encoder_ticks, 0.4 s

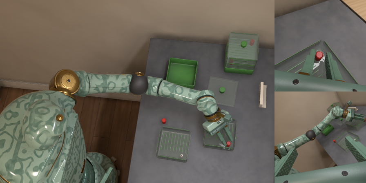R joints 51 33 -5 137 -113 92 -3, 383 -93 338, 23 94 -25, 86 -32 -40, 110. L joints 68 23 -39 53 -127 67 -56, 738 200 52, 54 -51 -68, -70 -72 -1, 24. Torso joints 292. Base. Camera 601 -384 1801, -14 39 -91, 98 18 -8
2630,2418,1994,3612,766,3098,2018,110,2818,2313,1606,2646,599,2814,1406,24,292,0,0,2048

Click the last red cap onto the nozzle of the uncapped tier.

2630,2418,1993,3613,765,3097,2018,110,2762,2458,1603,2933,579,2895,1548,27,292,0,0,2048
